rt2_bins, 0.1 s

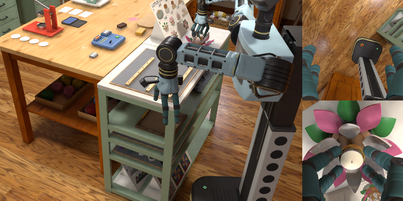R 186 -721 955, 1 0 -100, 76 64 1, 33, tips 19 -24 131, 19 24 131, -19 24 131, -19 -25 131. L 431 348 1190, 0 0 -100, 24 -97 0, 112, tips 19 66 131, 19 -66 131, -19 -66 131, -19 66 131. Base. Camera 490 1308 1918, -1 -81 -59, -100 -1 3

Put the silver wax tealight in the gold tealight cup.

0 128 128 138 128 128 128 177 128 126 128 128 130 128 128 130 128 128 125 128 128 128 128 128 128 128 0 128 128 128 128 128 128 128 128 128 128 128 128 128 128 128
